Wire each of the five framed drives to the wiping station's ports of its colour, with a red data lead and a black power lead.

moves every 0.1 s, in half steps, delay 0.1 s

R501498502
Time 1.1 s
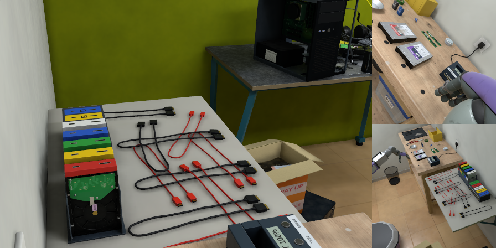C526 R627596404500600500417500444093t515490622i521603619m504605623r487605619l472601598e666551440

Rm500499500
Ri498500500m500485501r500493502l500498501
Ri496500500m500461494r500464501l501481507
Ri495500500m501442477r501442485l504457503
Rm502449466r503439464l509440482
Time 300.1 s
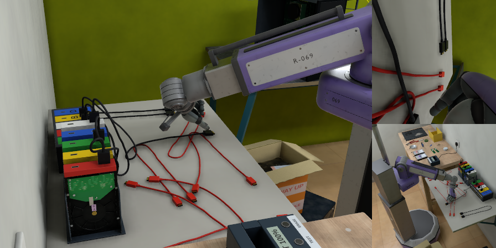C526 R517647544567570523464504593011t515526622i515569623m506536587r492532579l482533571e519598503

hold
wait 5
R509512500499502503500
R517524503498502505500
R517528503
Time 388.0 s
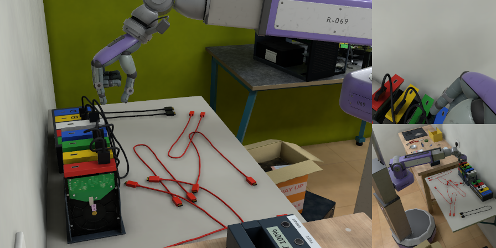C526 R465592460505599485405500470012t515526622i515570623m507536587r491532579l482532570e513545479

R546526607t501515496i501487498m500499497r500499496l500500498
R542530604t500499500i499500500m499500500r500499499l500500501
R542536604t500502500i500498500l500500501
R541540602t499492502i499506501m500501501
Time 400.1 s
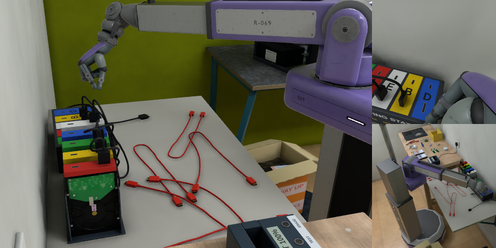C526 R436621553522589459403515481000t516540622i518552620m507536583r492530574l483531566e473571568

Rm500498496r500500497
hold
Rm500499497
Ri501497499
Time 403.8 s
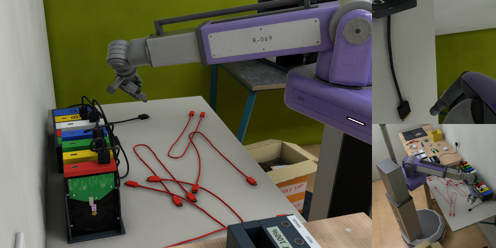C526 R467635567556577530438515577012t515526622i515569623m506536587r491531578l482533570e480587525

R491562519517510494500
R493546512
R497524504
hold
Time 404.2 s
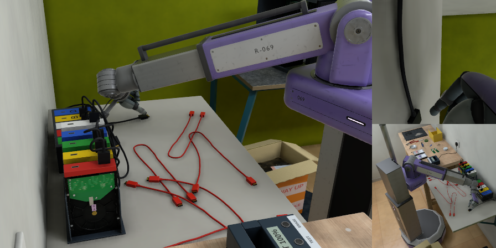C526 R466648573565567536449504586012t515526622i515569623m506536587r491531578l482533570e472603526

hold
hold
R504502503498502501500
R504506505498504501500
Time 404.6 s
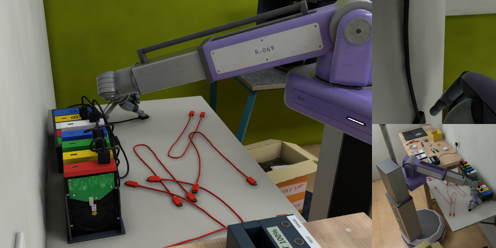C526 R466650573565567536449503586012t515526622i515569623m506536587r491531578l482533570e472604526

R504512503
R503514501
R502514499
R500510500
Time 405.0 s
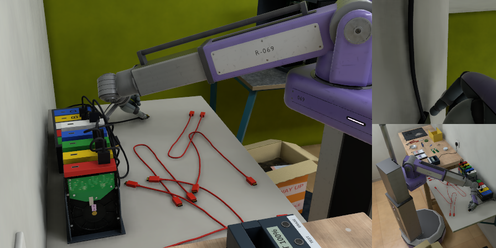C526 R467653573566567534451504587012t515526622i515569623m506536587r491531578l482533570e472606527

R499508498
R500506500
R502504499t500501500
Ri500499500
R502504499498500501500
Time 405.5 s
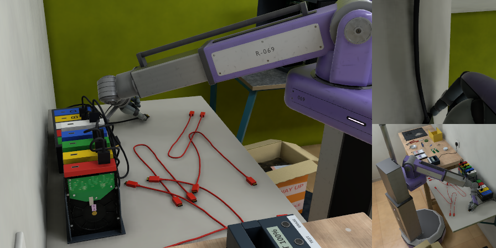C526 R466654573565567534451504587012t515526622i515569623m506536587r491531578l482533570e472607527

hold
hold
Ri501499500
Rt501504500i501494500
Rt501505500i501493499
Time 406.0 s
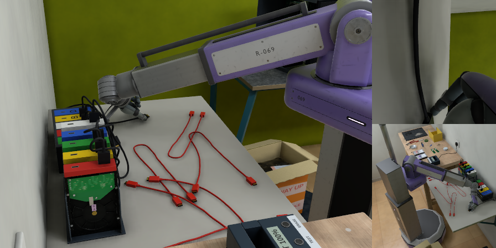C526 R466654573565568534451504587012t514526622i515569623m506536587r491531578l482533570e472607527

Rt501505500
Rt501505500
Rt501505500i501496500
Rt501506500
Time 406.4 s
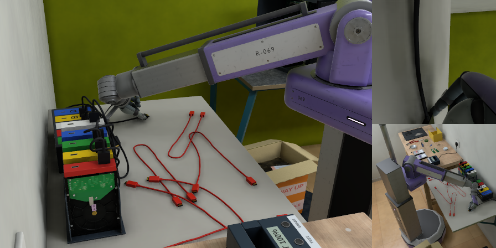C526 R466654574565568534451503587007t514530622i515568623m506536587r491531578l482533570e472607527

Rt501504498m500500499r500500499
Rt502509496i501490498m500499497r500499497l501499498
Rt503514494i503484497m500498496r500499496l502499496
Rm500498496r500499496
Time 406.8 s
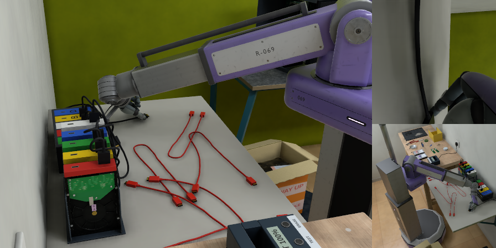C526 R466654573565568534451504587005t514533622i515568623m506536586r491531578l482532570e472607527

Rm500498496r500499496l502500496
Rt501512496m500498496r500499496l501499496
R502500499m500499496r500499496l501499496
R502494499m501499496r500499496l501499496
R502486499m501499496r500499496l501500496
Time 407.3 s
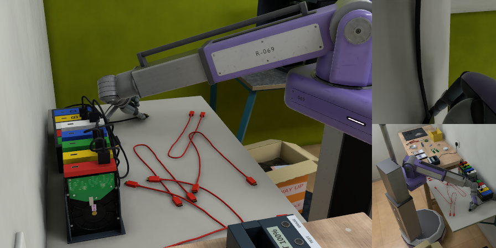C526 R466654574565568534451504587002t515534621i515568623m506533580r492529572l483531563e472607527

R502476499t501510497i501486497m500499496r500499496
R500466500t501506498i500491498m500499496r500499496l500500498
R500456500t501505499i500493499m500500496
R500460500i501494499r500501498l500500501
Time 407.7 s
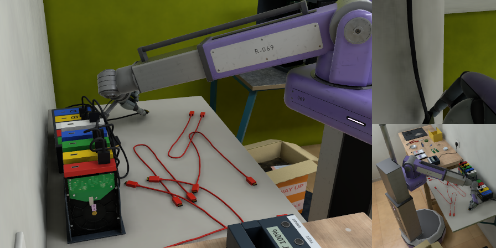C526 R467650573565568534451504587002t514532622i515567623m507532575r492528568l484531558e472603527

R502476499m500501499
hold
hold
hold
R502474495484486508500t501511496i501490498r500500497
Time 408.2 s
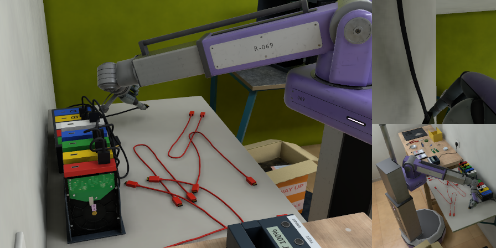C526 R467645573565568534451504587003t515532622i516567623m507533573r492529567l483531559e473599527

R505448491467472514500i501489498m500500499l501500500
R508434489455464517500t502513496i502488498m500500498r500500497
R504440489451462518500t502515495i502485497r500500497l500501499
R497446488450460521500t502517494i502482496m500499498
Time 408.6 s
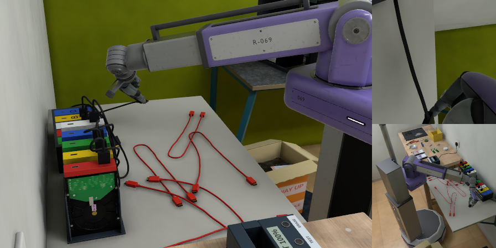C526 R467638572556578529438515577003t515533622i515567623m507533572r492529566l483530558e481586530

R492450488450460521500t503519492i503479494
R490456487450460521500t503521491i504477493
R484458485448460520500t503524489i504475492
R482462484449460519500t503524490
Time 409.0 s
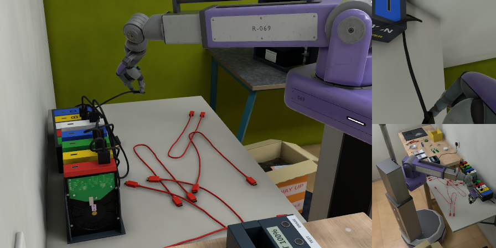C526 R465629569538591513418527550001t515533622i516566623m507532570r492529564l483531557e493571541

R477466484449460519500
R474470481448460520500
R471472481448462520500
R470476479448460520500
